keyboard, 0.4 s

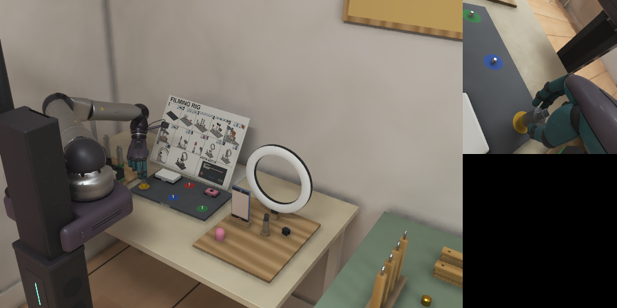R -324 966 1628, 0 100 0, 5 0 -100, 27, tips 14 26 124, 24 68 126, 6 68 126, -10 41 63, -21 39 56. Base. Camera 1781, 1 47 88, 100 -2 0

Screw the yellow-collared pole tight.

> a1 q47 x1 ring 0 -1 3 little 1 0 1
